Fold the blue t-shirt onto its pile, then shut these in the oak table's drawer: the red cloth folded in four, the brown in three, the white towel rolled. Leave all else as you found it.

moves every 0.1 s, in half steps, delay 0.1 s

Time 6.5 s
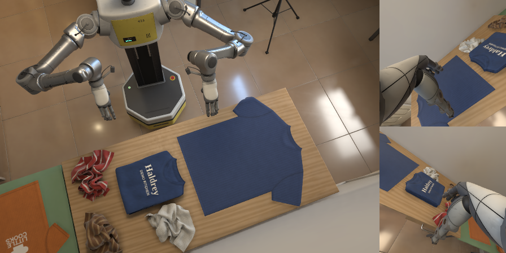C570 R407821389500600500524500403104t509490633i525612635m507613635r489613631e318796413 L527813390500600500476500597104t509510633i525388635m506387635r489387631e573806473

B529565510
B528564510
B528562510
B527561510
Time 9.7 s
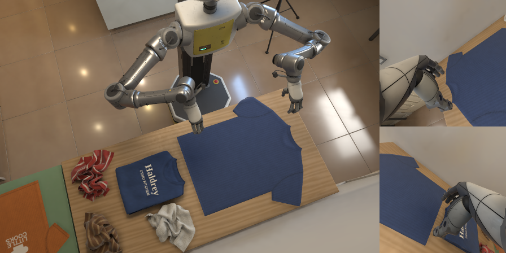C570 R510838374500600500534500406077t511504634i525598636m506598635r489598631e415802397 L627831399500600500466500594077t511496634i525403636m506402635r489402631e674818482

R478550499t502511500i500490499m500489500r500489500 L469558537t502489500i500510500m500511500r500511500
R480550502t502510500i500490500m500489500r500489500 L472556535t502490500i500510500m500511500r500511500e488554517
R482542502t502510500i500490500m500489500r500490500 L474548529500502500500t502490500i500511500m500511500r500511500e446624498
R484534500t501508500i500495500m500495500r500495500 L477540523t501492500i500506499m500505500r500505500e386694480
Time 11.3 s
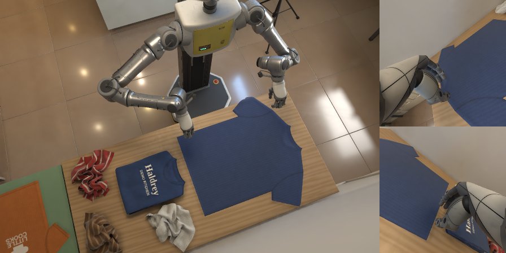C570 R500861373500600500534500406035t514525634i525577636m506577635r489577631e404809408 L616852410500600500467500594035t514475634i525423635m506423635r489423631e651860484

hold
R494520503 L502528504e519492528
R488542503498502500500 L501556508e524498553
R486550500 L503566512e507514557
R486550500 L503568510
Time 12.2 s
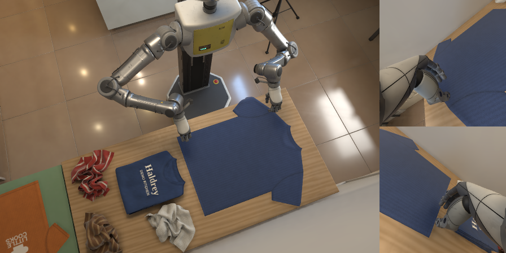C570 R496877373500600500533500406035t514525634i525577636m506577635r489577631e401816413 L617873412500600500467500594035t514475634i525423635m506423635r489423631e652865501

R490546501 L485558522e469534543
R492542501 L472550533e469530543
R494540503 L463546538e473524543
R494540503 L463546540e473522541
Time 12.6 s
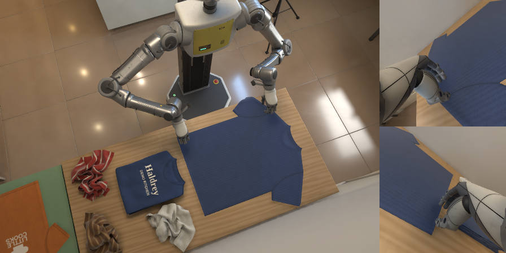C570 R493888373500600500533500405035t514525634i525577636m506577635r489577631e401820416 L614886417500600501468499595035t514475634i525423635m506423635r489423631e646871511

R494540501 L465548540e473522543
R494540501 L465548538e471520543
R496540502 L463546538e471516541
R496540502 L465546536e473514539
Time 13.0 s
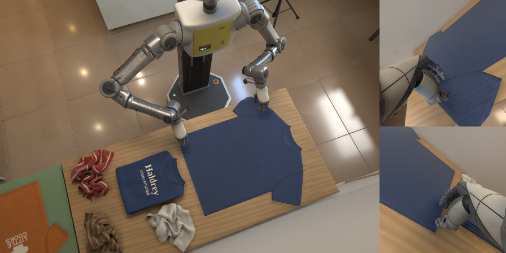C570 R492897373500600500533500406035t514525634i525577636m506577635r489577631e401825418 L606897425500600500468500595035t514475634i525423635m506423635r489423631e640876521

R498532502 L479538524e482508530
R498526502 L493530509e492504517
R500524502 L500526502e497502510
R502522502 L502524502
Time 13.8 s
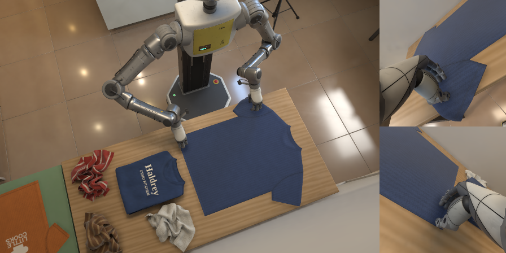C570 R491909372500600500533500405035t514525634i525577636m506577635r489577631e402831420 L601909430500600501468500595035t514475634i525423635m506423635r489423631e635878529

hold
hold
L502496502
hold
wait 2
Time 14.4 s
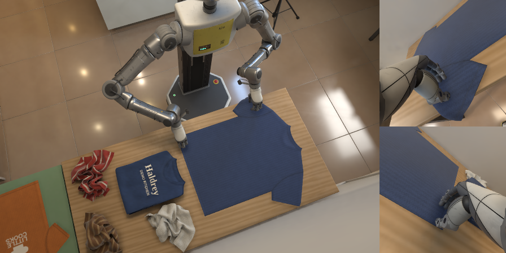C570 R491909372500600500533500405035t514525634i525577636m506577635r489577631e402831420 L601908430500600501468500595035t514475634i525423635m506423635r489423631e635878529

R500502502 L500502502
R500504502 L500506502
R502506502 L502508502
R502506502 L502506502
hold
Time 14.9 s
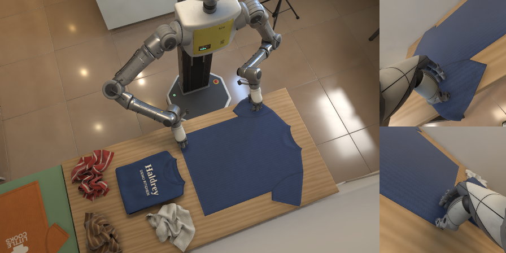C570 R491910372500600500533500405035t514525634i525577636m506577635r489577631e402832420 L601910430500600501468500595035t514475634i525423635m506423635r489423631e635878529

L500500502
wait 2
R500500502 L500502502
R500502502 L500504502
R500504502 L500504502
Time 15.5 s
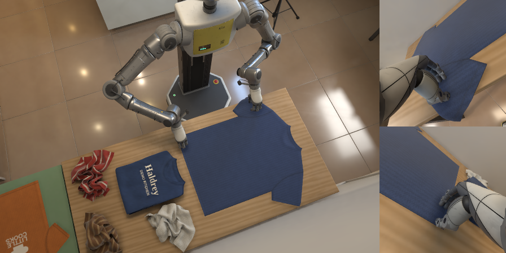C570 R491910372500600500533499405035t514525634i525577636m506577635r489577631e402832420 L601910430500600500468500595035t514475634i525424635m506423635r489423631e635878529

R500506502 L500506502
Lt500501500
Li500499501m500500501
Rt500499500
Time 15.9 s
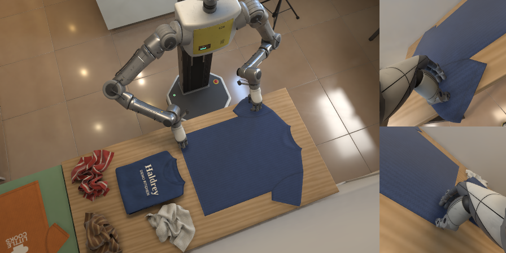C570 R491910372500600499533499406035t514525634i525576635m506576635r489577631e402832420 L601910430500600500468500595035t514476634i525424635m506424635r489423631e634878530

Rm500500501
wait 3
Ri501501500 Li501498500
Rm500501501 Lm501499500
hold
R500506502t500503500i500497500m500497500r500496500 Lt500497500i500503500m500504500r500503500
R500506500t501504500i500496500m500495500r500495500 L500504500t501496500i500504500r500505500
R500506498i500496500m500495500r500495500 L502504498t501496500m500505500r500505500
R502506498t501504500i500496500m500495500r500495500 L502506498t501496500i500504500m500505500r500505500
R502504498t501504500i500496500m500495500r500495500 L502504500t501496500i500504500m500505500r500505500
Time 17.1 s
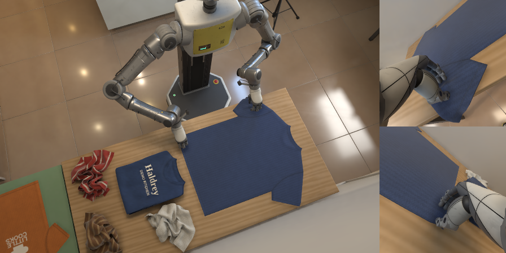C570 R491910372500600499533499405029t515527634i525573635m506572635r489572631e403832420 L601910429500600500468500595029t515473634i525427635m507427635r489427631e635878529

R500504498i500496500m500495500r500495500 L502504500r500505500
R500504498t501504500i500496500m500495500r500495500 L502504498t501496500i500504500m500505500r500505500
R500504498t501504500i500496500m500495500r500495500 L502504498t501496500i500504500m500505500r500505500
R502504498t501504500i500496500m500495500r500495500 L502504498t501496500m500505500r500505500
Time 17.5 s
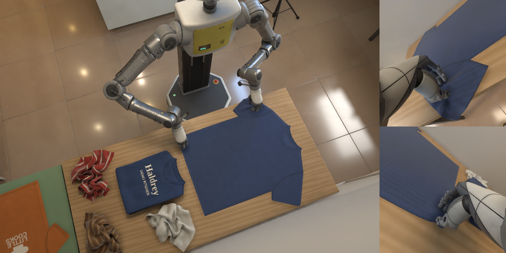C570 R492910371500600499533499406020t515531634i525568635m507566635r489566631e403833419 L602910428500600500468500595020t515469634i525432635m507433635r489434631e635878528

Rt501504500i500496500m500495500r500495500 L502504498t501496500i500504500m500505500r500505500
R500504500t501504500i500496500m500495500r500495500 L502504498t501496500i500504500m500505500r500505500
R500504498t501505500i500496500m500495500r500495500 L502504498t501496500m500505500r500505500
R502504498t501505500i500496500m500495500r500494500 L502504498t501496500i500504500m500505500r500505500
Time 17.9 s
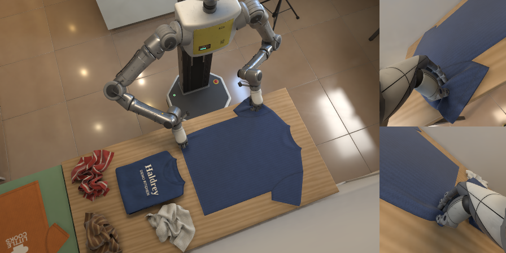C570 R492910370500600499533499406012t516534634i525563635m507562635r489560632e403833419 L602910427500600500468500595012t516465634i525436635m507437635r489439631e635878527

R502504498t501505500i500496500m500495500r500494500 L502504498t501496500i500504500m500505500r500505500
Rt501505500i500496500m500495500r500494500 Lt501496500m500505500r500505500
R500504502t501506500i500496500m500495500 Lt501495500i500504500m500505500r500505500
Rt501506500i500496501m500495500 Lt501495500i500504500m500505500
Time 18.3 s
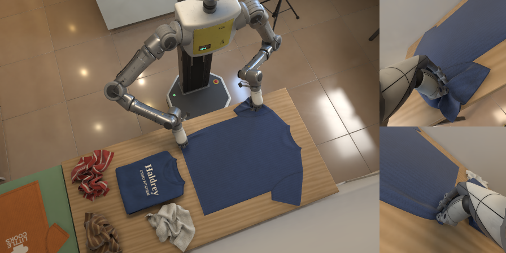C570 R492910369500600499533499406003t516538635i525558635m507556635r489552632e404833418 L602910426500600500468500595002t517461634i525441635m507444635r489446632e635878527

Rt500502499i500496500 Lt501495500m500505500
Ri500494499m500499499 Li500505500m500501500
Rt502517495i498493497m499495497 Lt500498499i500505499
Rt504530489i497488494m499492496 Lt501495499m499502499
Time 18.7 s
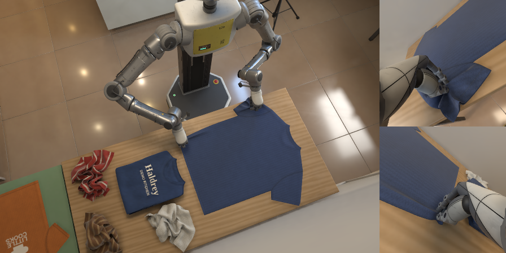C570 R492910369500600499533499406001t516537635i525554636m507554636r489551632e404833418 L602910426500600500468500595000t517460636i526443636m507445636r489449632e635878526

Rt505540482i495483491m499488494 Lt502483495i498507497m499507498
Rt505539482m499488494 Lt504470488i496513494m499510495
Rt505538482 Lt505462482i495518491m499513494
Rt505538482 Lt505463482
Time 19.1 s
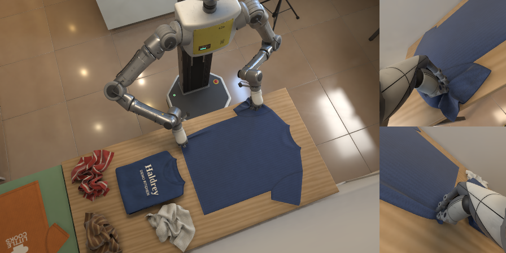C570 R492910369500600499533499406000t517539635i526554635m509555636r489551632e404833418 L602910426500600500468500595000t517459635i526445636m506446636r489449632e635878526

Rt505538482 Lt505463482i495519491
Rt505538482 Lt505464482i497520490
Rt505538482 Lt505464482
Rt505538482 Lt505465483
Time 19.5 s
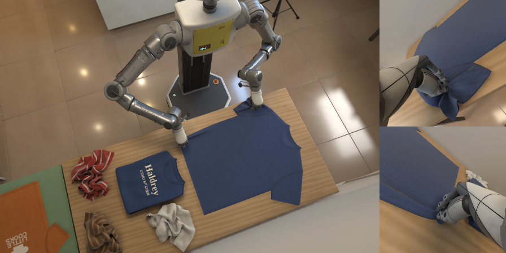C570 R492910369500600499533499406000t517540635i526554635m508555636r489551632e404833418 L602910426500600500468500595000t517458635i526444636m505447636r489449632e635878526

Rt505538482 Lt505465483i495519491
Rt505538482 Lt504465483
R500502502t505538482 L502500502t505465483
R500496500t505538482 L502492502t505465483
R500490500t505538482 L502484500t505465482
R500484500t505538482 L502478498t505465482
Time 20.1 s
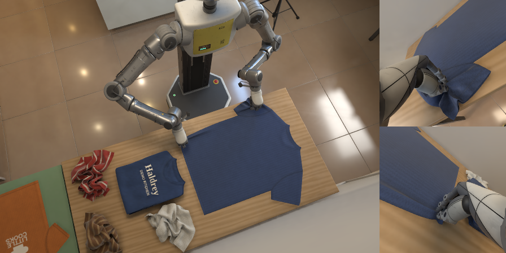C570 R492910369500600500533500406000t517540635i526554635m508555636r489551632e404832418 L602910426500600500468500595000t517457635i524443636m505447636r489449632e635878526

R502480500t505538482 L502476500t505465482
R502480498t505538482e500498498 L502476500t504465482
R502482498t505538482 L502478500t504465482e510496485
R502484500t505538482 L500478500t504465482e510494485
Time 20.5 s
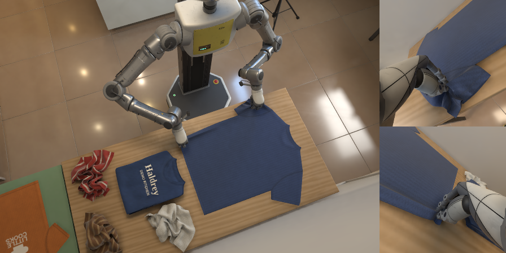C570 R492907368500600500533499405000t517540635i526554635m508555636r489551632e403831418 L603905426500600500468500595000t517457635i524443636m505447636r489449632e636878524

R500486500t505538482 L500482500t504465482
Rt505538482 Lt504465482
Rt505538482 Lt504465482
Rt505538482 Lt504465482
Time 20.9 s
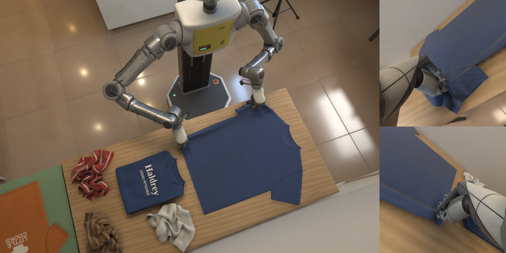C570 R492904368500600500533500405000t517540635i526554635m508555636r489551632e403830417 L603901425500600500468500595000t517457635i524443636m505447636r489449632e637877522

Rt505538482 Lt504465482
Rt505538482 Lt504465482
Rt505538482 Lt504465482
Rt505538482 Lt504465482
Rt505538482 Lt504465482
Rt505538482 Lt504465482
Rt505538482 Lt504465483
Rt505538482 Lt504465482
Rt505538482 Lt504465482
Rt505538482 Lt504465482m500511493
Rt505538482 Lt504465482
Rt505538482 L502496500t504465483
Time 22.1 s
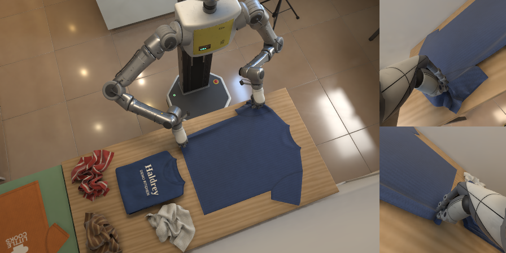C570 R492904368500600500533500405000t517540635i526555635m508555636r489551632e403830417 L603902425500600500468500595000t517457634i524443636m504448635r489449632e637877522

R505494493t505538482 L508478481t504466483m502509495
R509488479t505538482 L515456457t504466483
R509484475t505538482 L518446450t504466483
R509480479t505538482 L517446456t504466483
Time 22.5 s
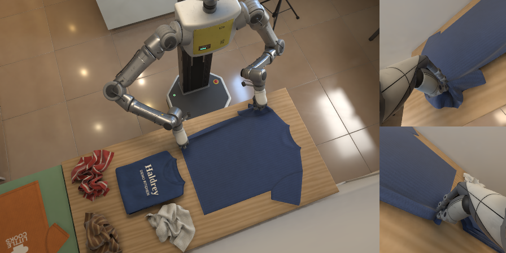C570 R494903365500600500533500405000t517540635i526555635m508555636r489551632e404830416 L605895419500600500468500595000t517457634i524442636m504449635r489450631e638877516

R508478483t505538482 L517450458t504466483
R508480481t505538482 L518456454t504466483
R509484479t505538482 L518464448t504466483
R509486475t505538482 L521470444t504466483e513478441
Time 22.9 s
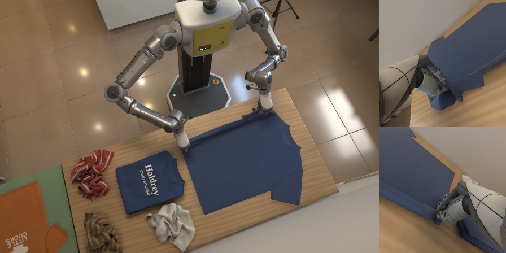C570 R495899360500600500533500405000t517540635i526555635m508555636r489551632e406828413 L609885409500600501468499595000t517457634i524442636m504449635r489450631e641874502

R509488473t505538482 L521478440t504466483
R509492475t505538482 L523484438t504466483
R511496475t505538482 L523492438t504466483
R511500473t505538482 L523500438t504466483
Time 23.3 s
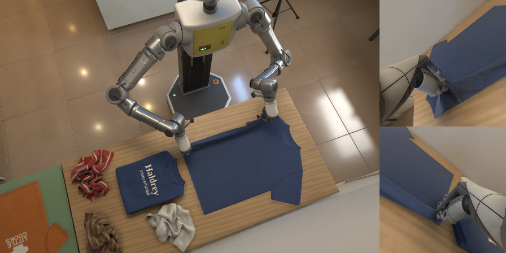C570 R498897353500600500533500405000t517540635i526555635m508555636r489551632e410828409 L614881393500600501468499595000t517457634i524442636m504449635r489450631e643869487

R511502475t505538482 L523510440t504466483
R509504475t505538482 L523518440t504466483
R509508477t505538482 L521524444t504466483
R509510477t505538482 L520532448t504466483
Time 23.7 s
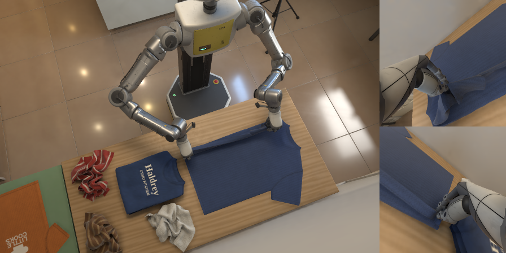C570 R500899347500600500533500405000t517540635i526555635m508555636r489551632e413829406 L619885379500600501468499595000t517457634i524442636m504449635r489450631e642866479

R509512479t505538482 L518538452t504466483
R508516483t505538482 L517544456t504466483
R506520487t505538482 L514550463t504466483e490500485
R506520487t505538482 L511556471t504466483e489502491
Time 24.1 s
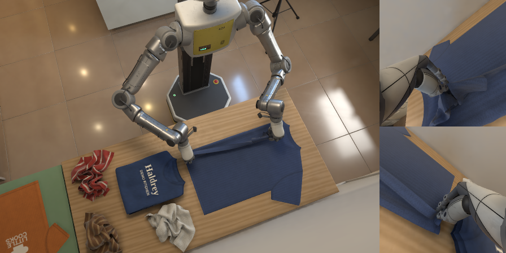C570 R501903342500600500533500405000t517540635i526555635m508555636r489551632e417832405 L622895369500600501468499595000t517456634i524442636m504449635r489450631e640866475

R505520491t505538482 L511560477t504466483
R503520494t505538482 L508560483t504466483
R502514498t505538482 L505542493t504466483
Rt505538482 Lt504466483
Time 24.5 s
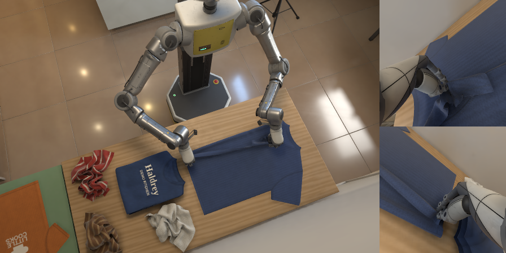C570 R502907340500600500533500405000t517540635i526555635m508555636r489551632e418834404 L624906364500600501468499595000t517456634i524442636m504449635r489450631e637867473

Rt505538482 Lt504466483
Rt505538482 Lt504466483
R500500502t505538482 Lt504466483
Rt505538482 L500500502t504466483
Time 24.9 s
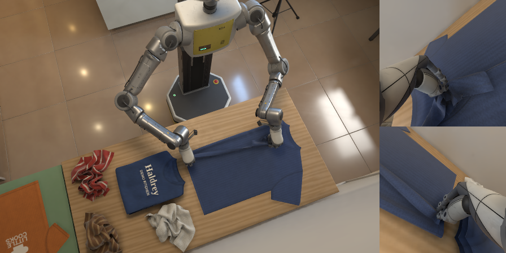C570 R502908340500600500533500405000t517540635i526555635m508555636r489551632e419834404 L624907364500600500468500595000t517456634i524442636m504449635r489450631e636867474

Rt505538482 Lt504466483
R500500500t505538482 L500500504t504466483
Rt505538482 L500500504t504466483
Rt505538482 Lt504466483
Rt505538482 Lt504466483
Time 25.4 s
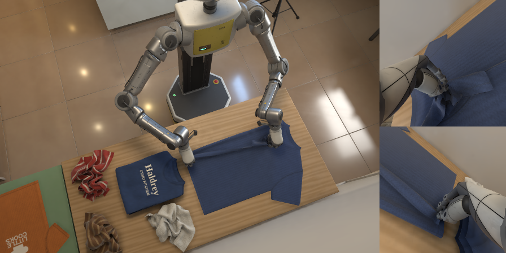C570 R502908340500600500533500405000t517540635i526555635m508555636r489551632e419834404 L624907364500600500468500595000t517456634i524442636m504449635r489450631e636867474

Rt505538482 Lt504466483
Rt505538482 Lt504466483
Rt505538482 Lt504466483
Rt505538482 Lt504466483
Rt505538482 Lt504466483
Rt505538482 Lt504466483
Rt505538482 Lt504466483
Rt505538482 Lt504466483
Rt505538482 Lt504466483
Rt505538482 Lt504466483
Rt505538482 Lt504466483
Rt505538482 Lt504466483
Rt505538482 L502500496t504466483
R500502502t505538482 L505500489t504466483r500499500
Rt504531486i496486494m498491495r500504500 L503500488t503472487i498516492m502506496r500496500
Rt501511494i498501498m499504498r500512501 Lt500492495i500500498m502494499r500490501
Rt498492499i500515500m499515500r500523502 Lt498512500i500489500m502481501r500481501
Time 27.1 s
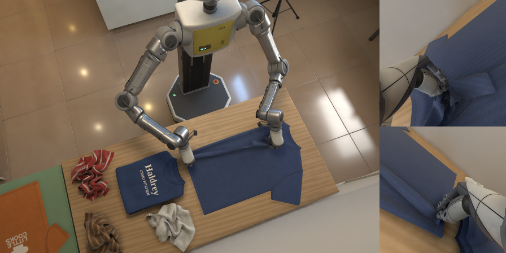C570 R502908340500600500533500405000t517540635i526555635m508556636r489552632e419835404 L625907362500600501468499595000t517456634i525442636m504448635r489449631e636867472

Rt498487499i499518500m499513499r500516500 Lt497518500i500484500m501485500
Rt497483501i499518500m499516500r500508499 L502498502t496521501i499484499m501484500r500491499
R502498502t498491501i499509500m500507500r500504498 Lt498510501i500492500m500492500r500493499
Ri500502500 Lt500502501i500498500
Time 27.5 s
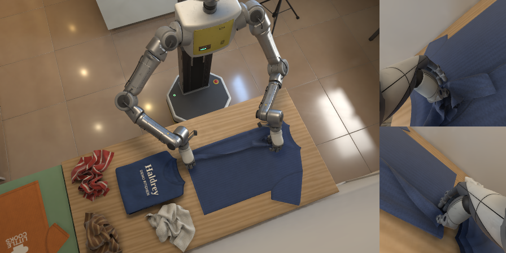C570 R502908340500600500533500405029t515528634i525574635m506573635r489571632e419835405 L625907362500600501468500595029t515473634i525426635m507429635r489431631e636867472

Lt500499500
R505496495t500501500 L503496492i500501500
R508494483 L508494481
R509494475 L511494473
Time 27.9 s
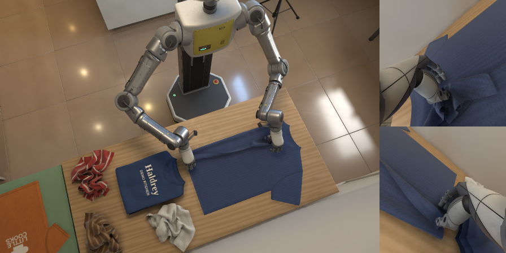C570 R503908339500600500533500405031t515527635i525574635m507574636r489574631e420835403 L625907361500600500468500595031t515473634i525426636m506426635r489426631e635866470

R511494473 L511496473
R511494473e524508487 L511494473
R511492475 L511492475t500501500i500499500m500499500r500498500
R508476481t500497500i500503500m500503500r500503500 L511478479t500502500i500497500m500498500r500497500
